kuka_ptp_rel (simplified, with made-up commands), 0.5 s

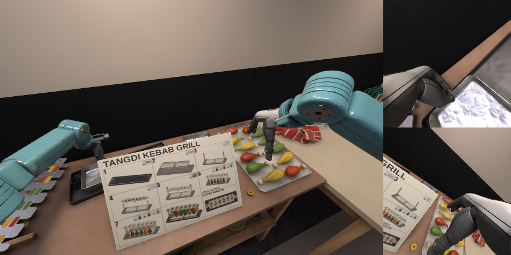R joints 70 55 -46 126 57 -97 55, 476 -248 261, 0 0 -100, 100 0 0, 96, tips 15 -12 123, 21 106 124, 4 106 125. L joints 73 28 -64 39 54 -64 32, 652 348 42, -24 -9 -97, -91 -34 26, 0, tips 15 -40 124, 21 -54 125, 5 -53 125. Torso joints 321. Base. Head -6 36. Camera 150 -9 572, 80 -8 -59, -10 -99 0

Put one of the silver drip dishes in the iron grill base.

R: PTP_REL {A1 0.01, A2 -0.04, A3 -0.03, A4 -0.08, A5 -0.02, A6 0.02, A7 -0.04}
L: PTP_REL {A1 -1.03, A2 0.23, A3 -0.20, A4 0.84, A5 -0.31, A6 0.94, A7 -0.74}
L: GRIP(0.4)
L: SET_thumb({thumb_x -0.1, thumb_y 10.4, thumb_z 3.1})
L: SET_index({index_x 0.5, index_y -6.8, index_z 2.1})
L: SET_middle({middle_x -0.1, middle_y -5.3, middle_z 1.9})
